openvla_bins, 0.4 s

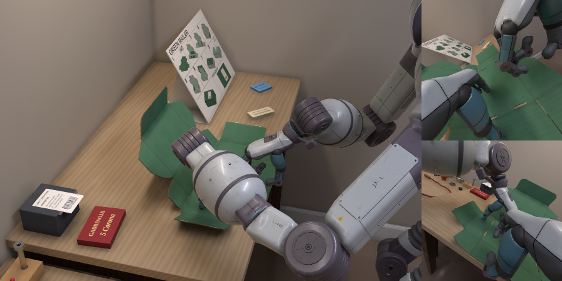R 135 124 1588, -12 90 43, -99 -16 6, 23, tips 24 28 133, 25 89 135, 8 55 93. L -9 142 1633, -2 83 56, -20 54 -82, 77, tips 21 10 152, 22 -120 155, 8 -54 93. Base. Camera 1028, 1 -84 -54

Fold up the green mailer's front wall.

138 129 142 130 125 133 50 128 128 128 128 128 128 128 128 128 128 128 128 128 128 128 132 128 128 128 128 128 128 128 128 128 128 128 128
